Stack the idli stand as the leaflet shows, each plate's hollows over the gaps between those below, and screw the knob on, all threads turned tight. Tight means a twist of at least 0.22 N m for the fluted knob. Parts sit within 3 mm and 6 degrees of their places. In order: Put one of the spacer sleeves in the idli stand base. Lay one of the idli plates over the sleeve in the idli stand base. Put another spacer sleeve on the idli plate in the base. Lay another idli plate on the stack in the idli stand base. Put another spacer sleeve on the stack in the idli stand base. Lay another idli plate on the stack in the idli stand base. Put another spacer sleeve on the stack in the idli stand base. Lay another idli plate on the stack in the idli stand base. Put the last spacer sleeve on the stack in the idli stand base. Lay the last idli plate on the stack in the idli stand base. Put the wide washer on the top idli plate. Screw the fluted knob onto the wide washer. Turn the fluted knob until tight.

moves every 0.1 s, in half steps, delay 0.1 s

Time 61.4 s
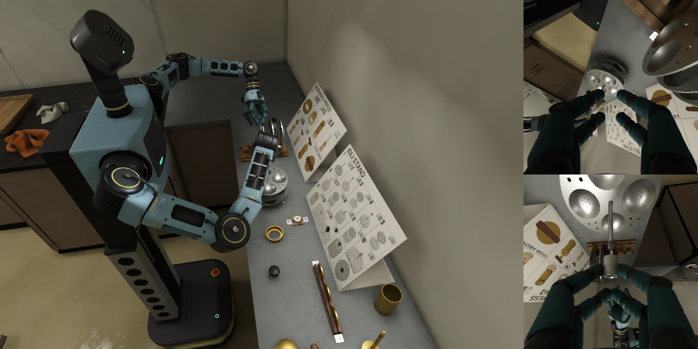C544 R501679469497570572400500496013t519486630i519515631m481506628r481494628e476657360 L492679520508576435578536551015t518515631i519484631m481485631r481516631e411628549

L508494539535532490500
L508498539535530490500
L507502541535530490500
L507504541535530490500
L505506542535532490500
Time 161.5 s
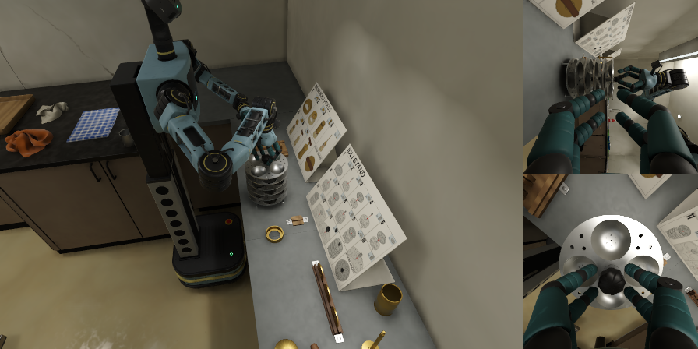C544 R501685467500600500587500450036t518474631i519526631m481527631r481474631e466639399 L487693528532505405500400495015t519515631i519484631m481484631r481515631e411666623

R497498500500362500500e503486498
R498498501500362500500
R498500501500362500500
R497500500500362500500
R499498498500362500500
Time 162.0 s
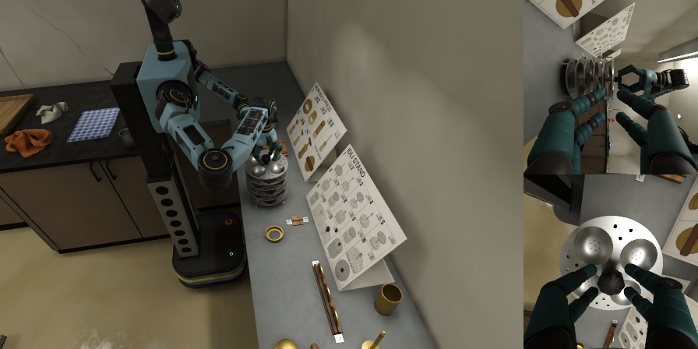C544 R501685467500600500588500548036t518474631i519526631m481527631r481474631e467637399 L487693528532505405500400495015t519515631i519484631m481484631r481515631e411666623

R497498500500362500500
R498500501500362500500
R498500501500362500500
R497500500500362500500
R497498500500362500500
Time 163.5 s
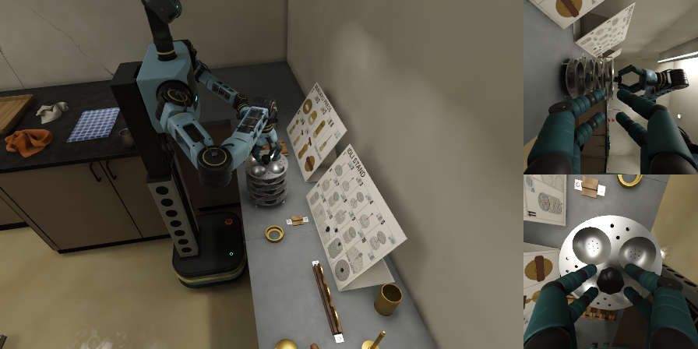C544 R501685467500600500410500456036t518474631i519526631m481527631r481474631e467634398 L487693528532505405500400495015t519515631i519484631m481484631r481515631e411666623

R497500500500416500500
hold
hold
hold
hold
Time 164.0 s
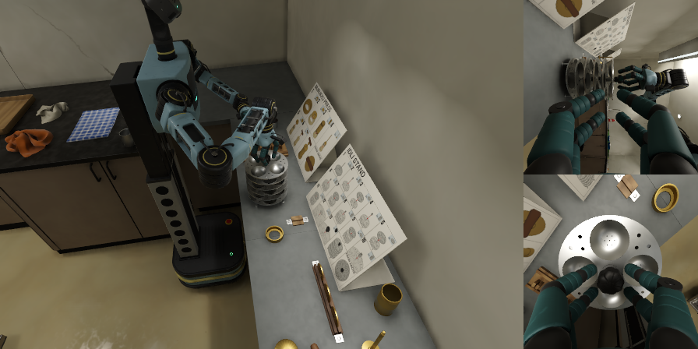C544 R501685466500600500440500420036t518474631i519526631m481527631r481474631e467634398 L487693528532505405500400495015t519515631i519484631m481484631r481515631e411666623

Rt500508500i500492500m500492500r500508500
Rt500511500i500488500m500488500r500512500
Rt500511500i500488500m500488500r500512500
Rt500501500i500498500m500498500r500502500
Rt500503498i500494497m500495497r500506497
Rt500508496i500487494m500489495r500512494
R497498500500512500500t500510496i500485494m500486494r500514494
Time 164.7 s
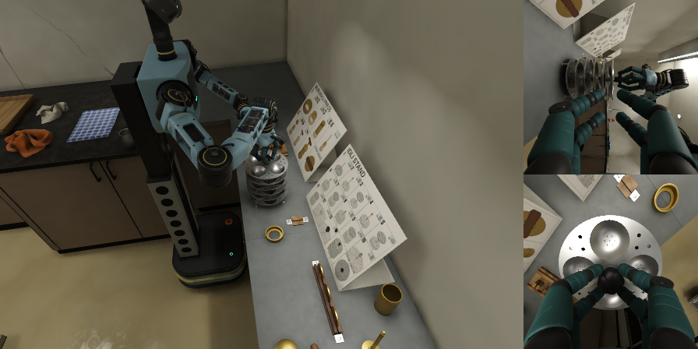C544 R501685467500600500440500420018t518483631i519517631m481517631r481484631e467634398 L488693528532505405500400495015t519515631i519484631m481484631r481515631e411666623

R498498501500554500500i500487495m500489496r500512495
R498500501500596500500t500508497
R497500500500626500500i500487495m500489496
R497500500500636500500t500510496i500485493m500487494r500514494
R497502500500640500500t500511496i500482492m500485493r500516493
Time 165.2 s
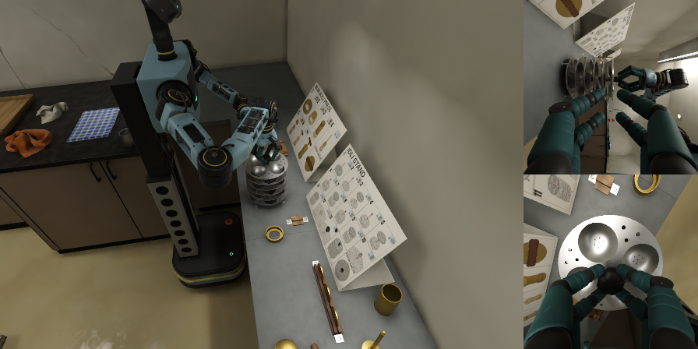C544 R501686467500600500411500454014t519485630i519515630m481514629r481486630e467635398 L487693528532505405500400495015t519515631i519484631m481484631r481515631e411666623

R497502500500640500500t500512495i500481491m500484492r500518492
R497502500500640500500m500484493e500500500
R497502500500638500500m500485493
R497502500500638500500r500517492
R497502500500638500500
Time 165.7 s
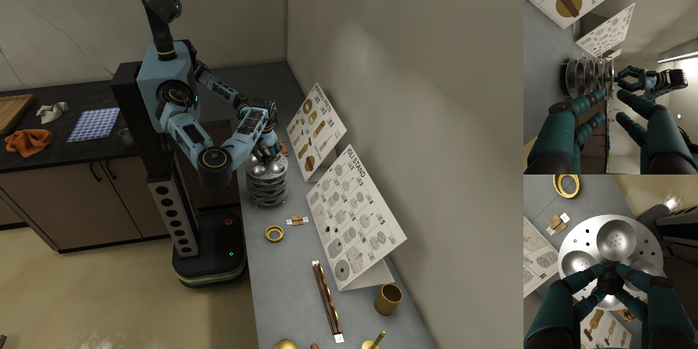C544 R501686467500600500415500553013t519485629i519514630m481512629r481487629e467635398 L488693528532505405500400495015t519515631i519484631m481484631r481515631e411666623

R496502498500638500500
R496502498500640500500
R494502499500640500500
R496502501500640500500
R496502501501638502500
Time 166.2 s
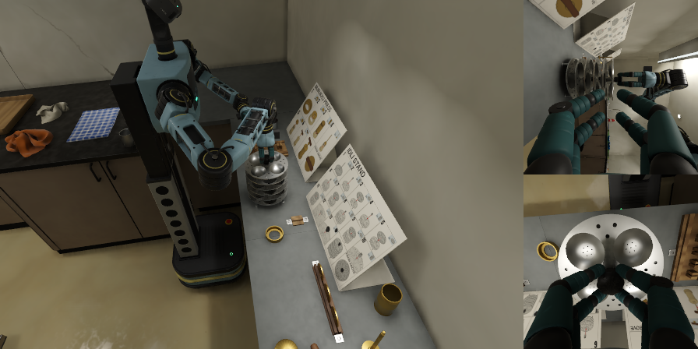C544 R501686467501600500502500600013t519485629i519514630m481512629r481487629e466637399 L488693528532505405500400495015t519515631i519484631m481484631r481515631e411666623

R496502501501638502500e501502502
R496502501500638500500
R496502501500638500500
R496502501500638500500
R496502501500638500500
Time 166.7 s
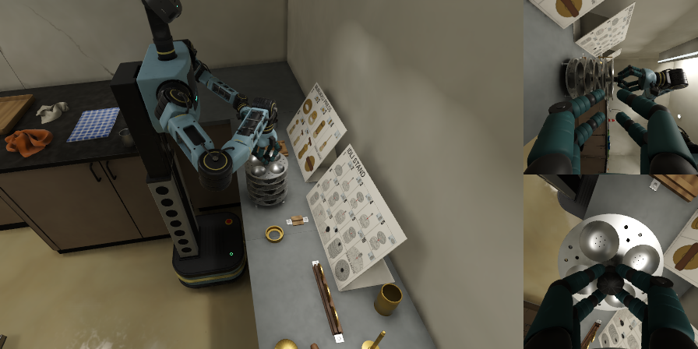C544 R501686466500600499587500550013t519485629i519514630m481512629r481487629e467637399 L488693528532505405500400495015t519515631i519484631m481484631r481515631e411666623

R496502501500638500500
R497502502500640500500
R497502502500640500500
R497502502500640500500e501502502
R497502502500638500500
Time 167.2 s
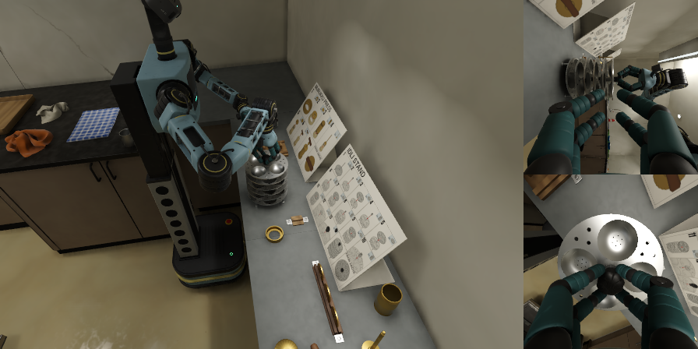C544 R501686466500600500587500451013t519485629i519514630m481512629r481487629e466639399 L487693528532505405500400495015t519515631i519484631m481484631r481515631e411666623

R497502502500638500500
R497502502500638500500
R498502501500624500500
R498502501500584500500
hold
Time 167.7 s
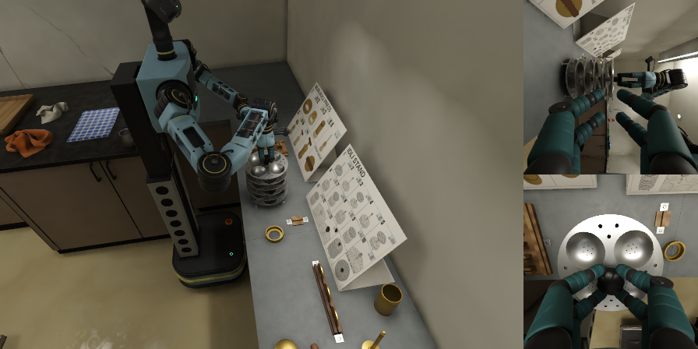C544 R501686466500600500504500400013t519485629i519514630m481512629r481487629e466640399 L487693528532505405500400495015t519515631i519484631m481484631r481515631e411666623

R498502501500512500500i501481491m501486494r501516493
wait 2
R498500501500500500500
hold
Ri501481491m501486494r501516493
Ri501481491m501486494r501516493
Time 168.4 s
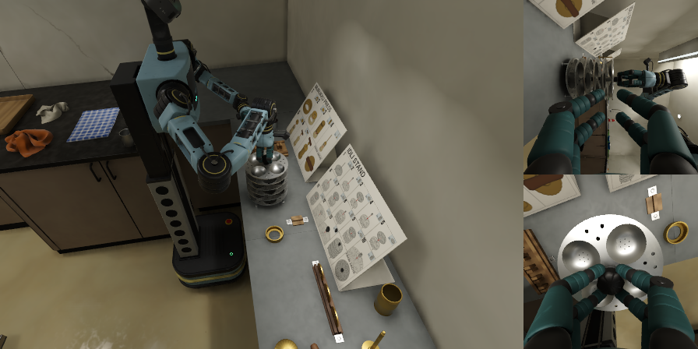C544 R501686466500600500485500401013t519485629i519514630m481512629r481487629e466640399 L487693528532505405500400495015t519515631i519484631m481484631r481515631e411666623

R497500500500500500500i501481491m501486494r501516493
Ri501481491m501486494r501516493
Ri501481491m501486494r501516493
Ri501481491m501486494r501516493
Rt499510496i501484492m501488495r501514494
Rt500504498i501493497m501495498r501506497
Rt500499500i500501500m500501500r500499500
Rt500497500i500503500m500503500r500497500
Rt500496500i500504500m500504500r500496500
Rt500492501i500508501m500510501r500490501
Rt499490501i500510501m500512501r500488501
R498498501t499494501i500507501m500508501r500492501
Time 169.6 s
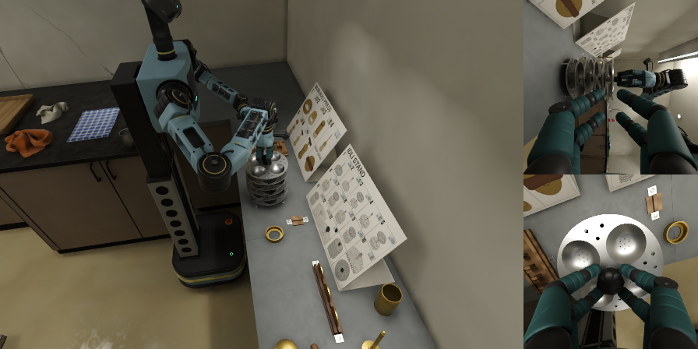C544 R501686466500600500485500401026t519478630i519521630m481520629r481480630e466640399 L487693528532505405500400495015t519515631i519484631m481484631r481515631e411666623

R498498501500496500500m500504501
R498498501500462500500t500500501
R498500501500416500500
R498498501500380500500
R497498500500366500500
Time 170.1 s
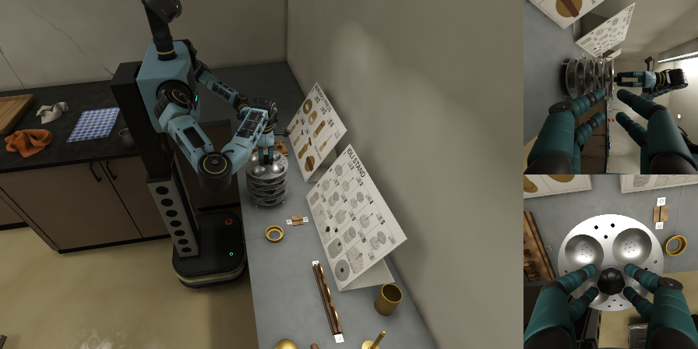C544 R501686467499600500514500401036t519474631i519526631m481526631r481474631e466640399 L487693528532505405500400495015t519515631i519484631m481484631r481515631e411666623

R497496500500362500500
R497496500500362500500
R500496500502360499500
R499498498500360500500
R499500498500360500500
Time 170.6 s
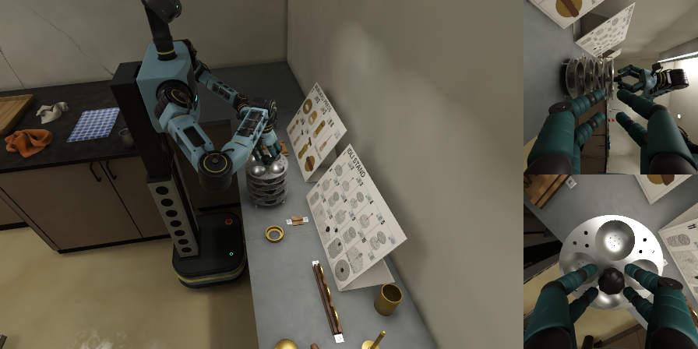C544 R501686467500600500592500461036t519474631i519526631m481526631r481474631e466639399 L487693528532505405500400495015t519515631i519484631m481484631r481515631e411666623

R497500500500362500500e503488498
R497500500500362500500
R498498501500362500500
R497498500500362500500
R497500500500362500500
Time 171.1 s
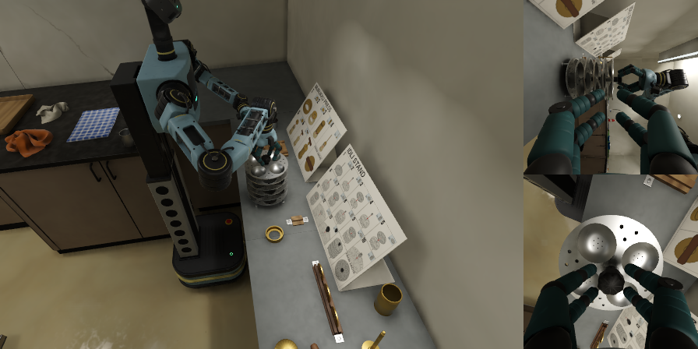C544 R501686467500600500581500559036t519474631i519526631m481526631r481474631e466637399 L487693528532505405500400495015t519515631i519484631m481484631r481515631e411666623

R497500500500362500500
R498500501500360500500
R498498501500360500500
R498498501500362500500
R497498500500362500500
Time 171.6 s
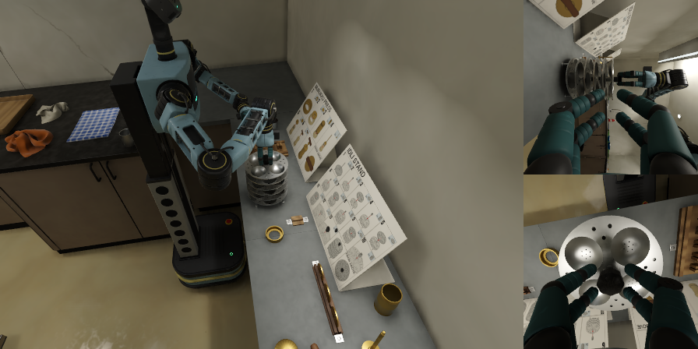C544 R501686467500600500491500600036t519474631i519526631m481526631r481474631e466637399 L487693528532505405500400495015t519515631i519484631m481484631r481515631e411666623

R497500500500362500500
R497500500500360500500e502490499
R497500500499362498500
R499498498499362498500
R497498500500362500500
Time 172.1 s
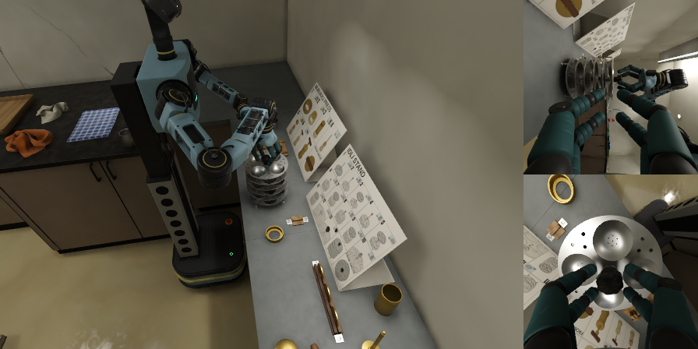C544 R501686467500600500410500543036t519474631i519526631m481526631r481474631e467635398 L488693528532505405500400495015t519515631i519484631m481484631r481515631e411666623

R498498501500360500500
R498500501500360500500
R497500500502362499500
R497500500502364499500
R497498500502398499500
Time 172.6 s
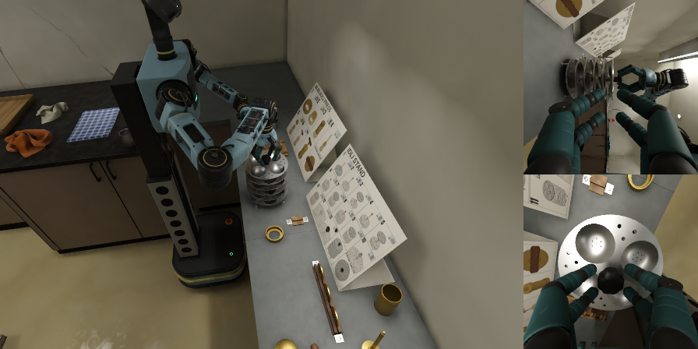C544 R501686467499600500417500445036t519474631i519526631m481526631r481474631e467635398 L488693528532505405500400495015t519515631i519484631m481484631r481515631e411666623

hold
R499498498500480500500
hold
hold
hold
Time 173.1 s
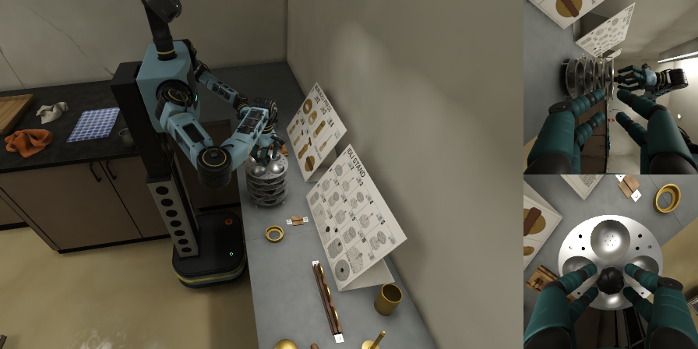C544 R501686466499600500441500419036t519474631i519526631m481526631r481474631e467634398 L488693528532505405500400495015t519515631i519484631m481484631r481515631e411666623

Rt500504500i500497501m500497501r500502501
Rt500512500i500489501m500489501r500511501
Rt500512500i500488500m500489500
Rt500506500i500488500m500489500r500512500
Rt500500499i500494500m500494500r500506500
Rt500504498i500496498m500496498r500504498
Rt500511496i500487494m500488494r500512494
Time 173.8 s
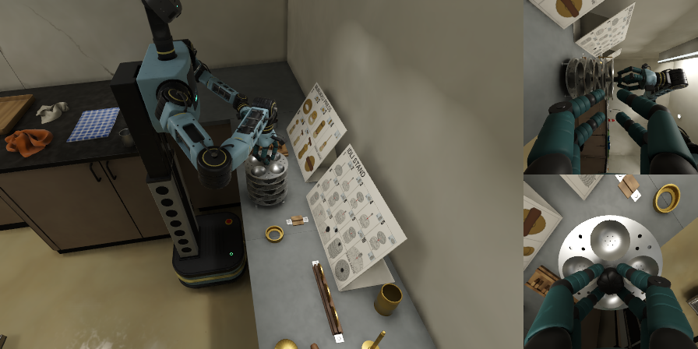C544 R501686466499600500441500419017t519483631i519516632m481515632r481484632e467634398 L487693528532505405500400495015t519515631i519484631m481484631r481515631e411665623

Rt500514495i500483492m500484492r500518492
R497498502499504498500
R497498502499538498500r500516493
R497500500500582500500i500484493
R497500500500618500500t499511495i500481491m500483492r500517492e501500502
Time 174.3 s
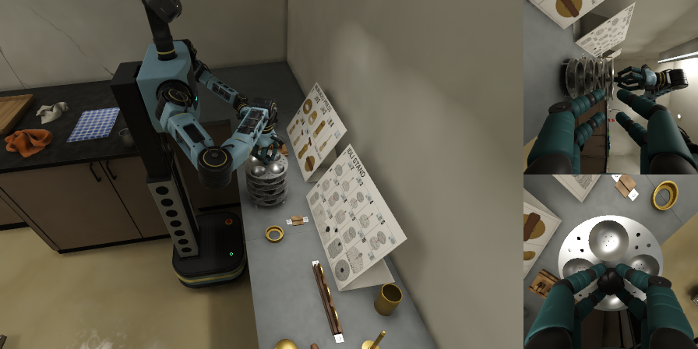C544 R501686466500600500433500426011t519487630i519514631m481514630r481486631e467635398 L488693528532505405500400495015t519515631i519484631m481484631r481515631e411665623

R497502500500634500500t499513495i500479490m500481491r500519491
R497502500500638500500t499514494i500477489m500479490r500522489
R497502500500640500500
R497504500500640500500
R497504500500640500500i500478489
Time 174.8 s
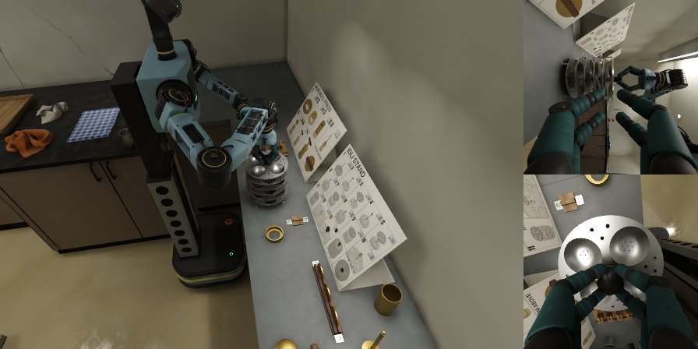C544 R501686466500600500401500516010t519487630i519513631m481513630r481487630e466635398 L487693528532505405500400495015t519515631i519484631m481484631r481515631e411666623

R497502500500640500500
R497502500501640502500e501502502
R497502500501638502500
R497502500500638500500
R497502500500638500500
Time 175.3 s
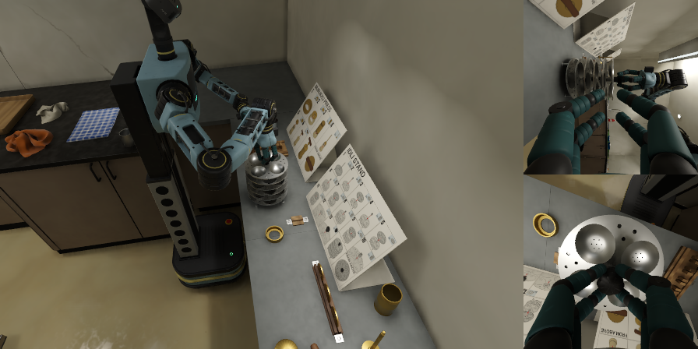C544 R501686466500600500463500593010t519487630i519513631m481513630r481487630e466636398 L487693528532505405500400495015t519515631i519484631m481484631r481515631e411666623

R496502501500640500500
R496504501501640502500
R496504501500640500500
R496502501500638500500
R496502501500638500500e501502502
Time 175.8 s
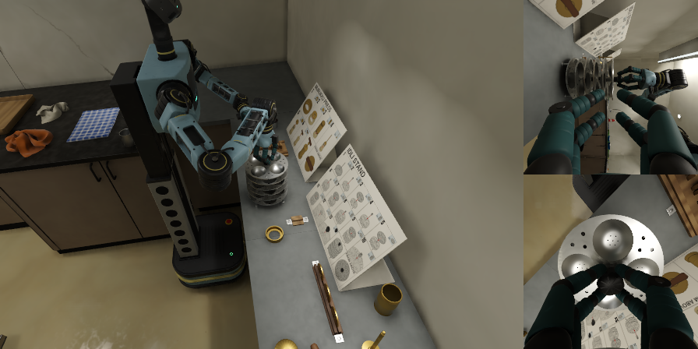C544 R501686466500600500561500579010t519487630i519513631m481513630r481487630e466638399 L488693528532505405500400495015t519515631i519484631m481484631r481515631e411666623

R496502501500638500500
R496502501500640500500
R496504501500640500500
R496504501502640499500
R496502501502638499500
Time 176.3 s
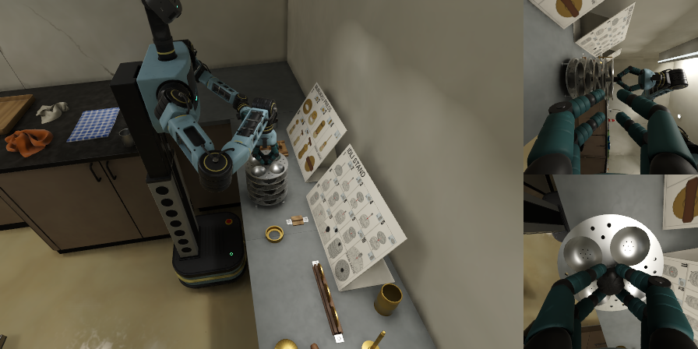C544 R501686466500600499599500488010t519487630i519513631m481513630r481487630e466639399 L488693528532505405500400495015t519515631i519484631m481484631r481515631e411666623

R497502500500638500500
R497504500501638502500
R498504501500640500500
R496504501500640500500e498504501
R496502501500636500500
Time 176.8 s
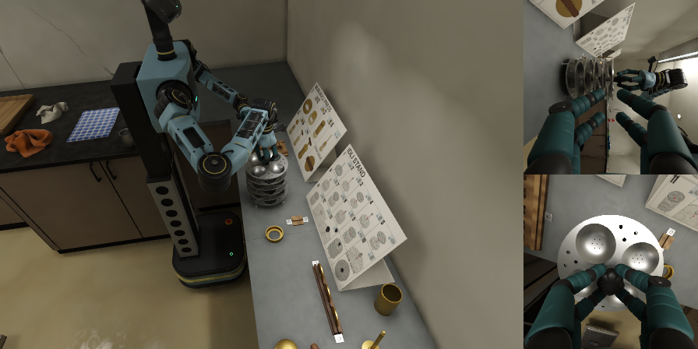C544 R501686466500600500540500408010t519487630i519513631m481513630r481487630e466640399 L487693528532505405500400495015t519515631i519484631m481484631r481515631e411666623

R497502500500602500500
R497502500500558500500
hold
hold
hold
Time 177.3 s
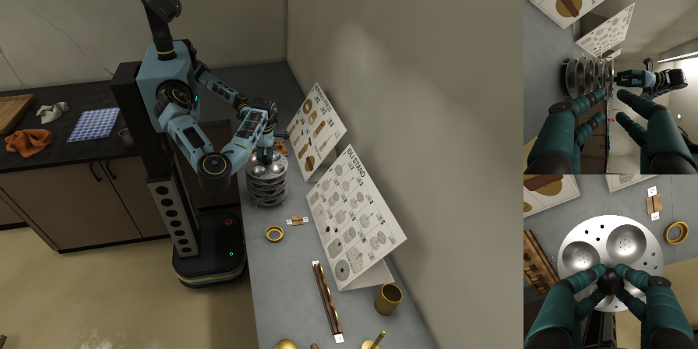C544 R501686466500600500485500401010t519487630i519513631m481513630r481487630e466641399 L487693528532505405500400495015t519515631i519484631m481484631r481515631e411666623

Rt499511496i501481491m501482492r501518492 L501498494
Rt500505498i500492497m500492497r500508497 L501498489500502500500
Rt500499500i500501500m500501500r500499500 L505496481500504500500
Rt500497500i500503500m500503500r500497500 L507496474498506501500
Rt500496500i500504500m500504500r500496500 L509494467498508501500
Rt499489500i500511500m500511500r500489500 L512494460498508501500
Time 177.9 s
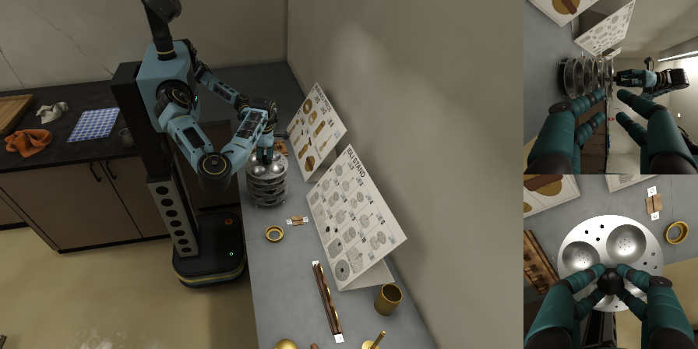C544 R501686466500600500485500401014t519485630i519515631m481515630r481485631e466641399 L488692526530505405500400495015t519515631i519484631m481484631r481515631e413667622

R498502501t499488500i500512500m500512500r500488500 L514494453497510500500
Rt499492500i500509500 L514498448498510501500
Rt500498500i500503500m500503500r500497500 L512500444498510501500
R497498500500492500500 L511506443500510500500
R497498500500454500500t500501501m500499501 L511508443500510500500
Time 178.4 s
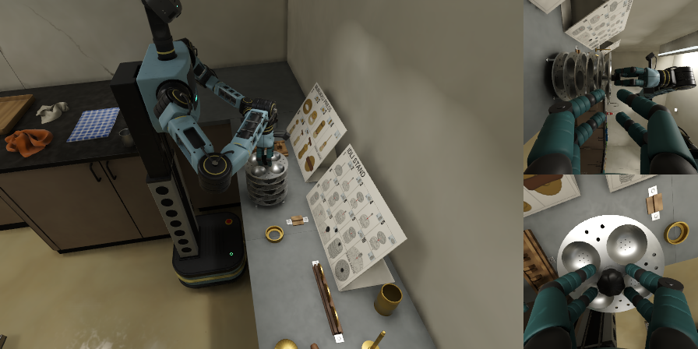C544 R501687467500600500485500401038t518473630i519527631m481527630r481473631e466641400 L492692515523503403501400497015t519515631i519484631m481484631r481515631e422671617

R497496500500410500500 L512508442499508498500
R497496500500376500500i500499500 L513506446497506500500
R497494500500364500500 L513506449497506500500
R498494501500362500500 L512504457
R497494502500360500500 L510502461499504498500
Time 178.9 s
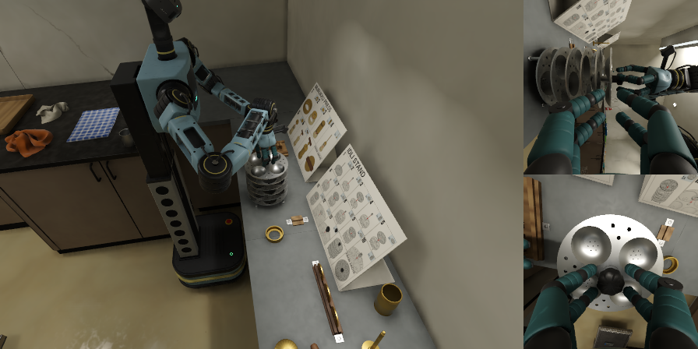C544 R501686466500600500546500411036t518474631i519526631m481526631r481474631e466640399 L494693503517501401500400499015t519515631i519484631m481484631r481515631e430676608

R497496502500360500500 L508502471
R496496501500360500500 L504502473
R497496500500362500500e503488498 L504500479500500500500
R498496501500362500500 L502500480
R498498501500362500500 L501500482
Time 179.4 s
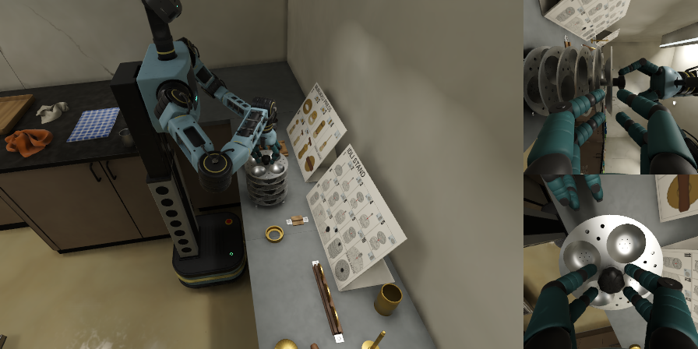C544 R501685466500600500600500494035t518474631i519526631m481526631r481474631e466639399 L497694496515501401500400499015t519515631i519484631m481484631r481515631e434678602

R498498501500360500500 L501500482
R498500501500360500500 L502498483
R498498501500360500500 L502498483
R498498501500362500500 L501498482e514498489
R496498501500362500500 L501500482
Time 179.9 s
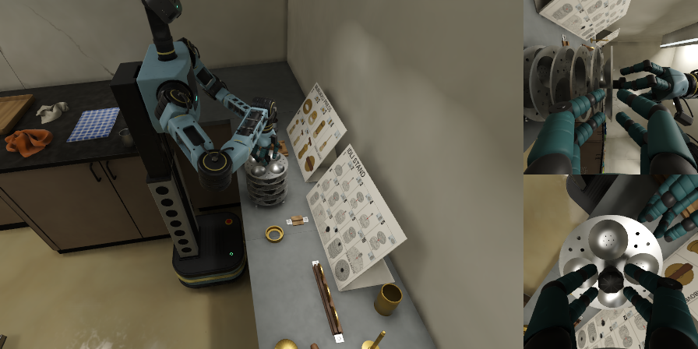C544 R501685466500600500556500583035t518474631i519526631m481526631r481474631e466637399 L497694492515500401500400499015t519515631i519484631m481484631r481515631e436679599

R496500501500362500500 L501500482
R496500501499360498500 L500500484
R498500501499360498500 L499498486
R498498501499360498500 L498498488
R498498501500362500500e503492500 L499498493
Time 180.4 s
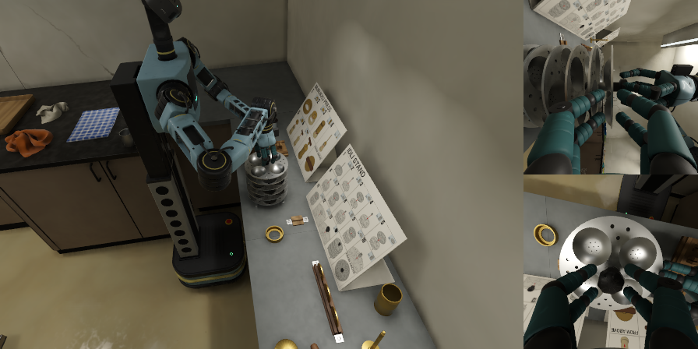C544 R501685466500600500457500590035t518474631i519526631m481526631r481474631e466636398 L498694488515500401500400499015t519515631i519484631m481484631r481515631e438679597

R497498502500362500500
R498500501500362500500
R498498501499362498500
R498498501499360498500
R497498500499360498500
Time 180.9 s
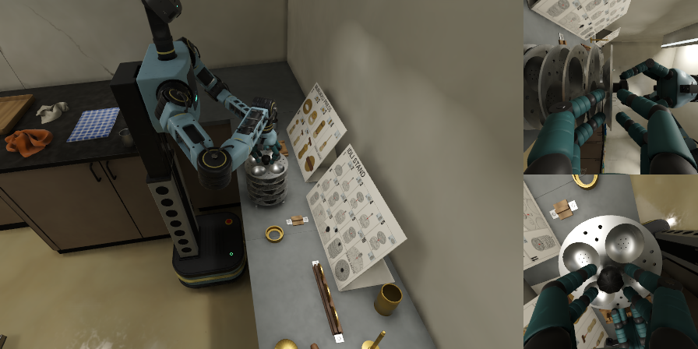C544 R501685467500600501400500509035t518474631i519526631m481526631r481474631e467635398 L498694487515501401500400499014t519515631i519485631m481485631r481515631e438679596

R497500500500360500500
R497500500500370500500
R498500501500408500500 Li500499501
R498498501500452500500
hold
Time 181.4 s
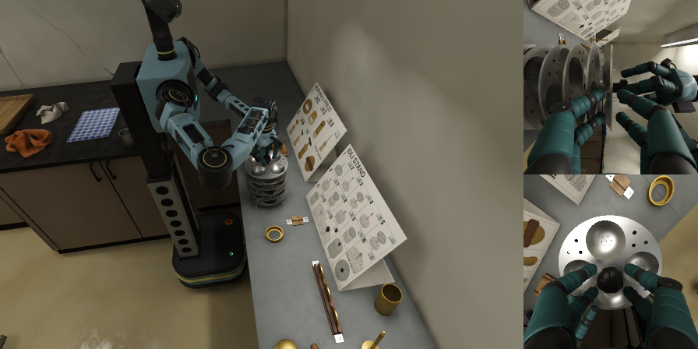C544 R501685466500600500436500423035t518474631i519526631m481526631r481474631e467635398 L498694487515501401500400499014t519515631i519485631m481485631r481515631e438679596

hold
hold
Rt500505500i500495500m500494500r500504500 Lt500495500i500505500m500504501r500494500
Li500506500m500504500
Rt500505500m500494500r500504501 Lt500495500i500506500m500505500r500494500
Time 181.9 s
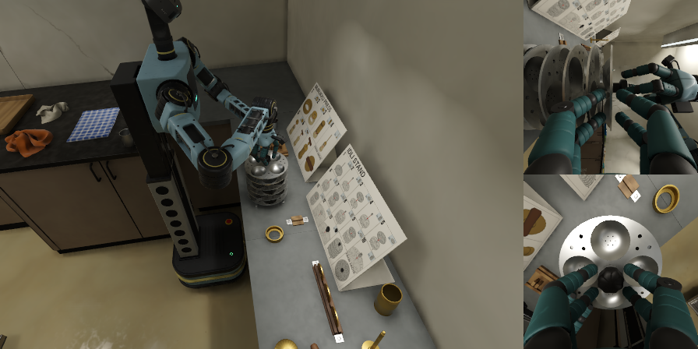C544 R501685466499600500441500419031t518477631i519524631m481523631r481475631e467635398 L498694487515501401500400499010t519513631i519487631m481487631r481513632e438679596

Rt500505500i500496501m500494500r500504501 Lt500495500i500506500m500506500r500494500
Rt500505500i500496500m500494500r500504500 Lt500495500i500506500r500494500
Rt500505500i500495500m500494500r500506500 Lt500495500m500505500r500499500
Rt500505500i500494500m500494500r500506500 Lt500495498i500509496m500508497r500491496
Rt500501500i500495500m500499500r500505500 Lt500485491i500524485m500523486r500475485
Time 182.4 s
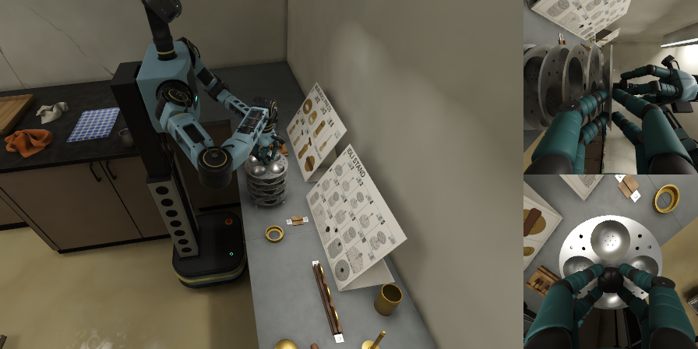C544 R501685466499600500441500419018t518483632i519518631m481516632r481482631e467635398 L498694487515501401500400499000t519508632i519492632m481492632r481509632e438679596

Ri500499500m500500499r500505500 Lt500477485i500536473m500534475r500463473
Rt500507497i500492497m500489496r500509497 Lt500475483i500538469m500536471r500462469
Rt500518492i500476488m500473487r500524488 Li500537470
Rt500527486i500464477m500461476r500536477 Lm500535472
Rt500527484i500462474m500460472r500538473 Lr500463470
R497502502t499525486
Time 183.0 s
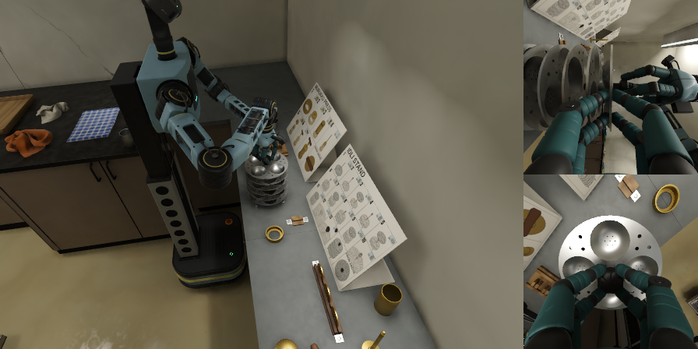C544 R501686466499600500441500419009t519488630i519513630m481513631r481486631e467635398 L498694486515501401500400499000t519506630i519494631m481494631r481506631e438679596

R497508502i500464475r500537475 L498500501
R498512501m500463473
R498516501500508500500
R498518501500546500500e499500498
R498518501500590500500
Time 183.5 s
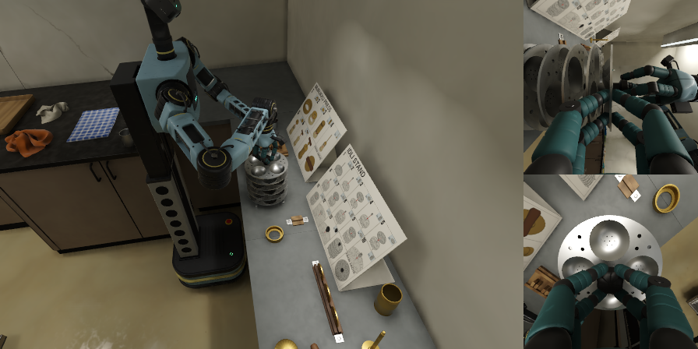C544 R501686466500600500440500420007t520489629i519512630m481511630r481487630e467635398 L498694486515501401500400499000t519506630i519494631m481494631r481506631e438679596

R498516501500622500500
R498516501500636500500
R498516501500640500500
R498516501500640500500
R500516500501640502500
